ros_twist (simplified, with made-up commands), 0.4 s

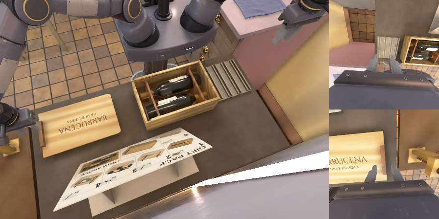R 344 -676 900, 1 1 -100, 1 -100 -1, 41. L 422 248 1157, 0 0 -100, 0 -100 0, 36. Base. Camera 721 -296 1625, -36 17 -92, 34 94 4

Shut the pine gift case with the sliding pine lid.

right_twist: {linear: {x: 0.001, y: 0.004, z: -0.011}, angular: {x: 0.00, y: 0.00, z: 0.00}}
right_gripper: {position: 0.041}
left_twist: {linear: {x: 0.000, y: 0.000, z: 0.000}, angular: {x: 0.00, y: 0.00, z: 0.00}}
left_gripper: {position: 0.036}
cmd_vel: {linear: {x: 0.000, y: 0.000}, angular: {z: 0.000}}
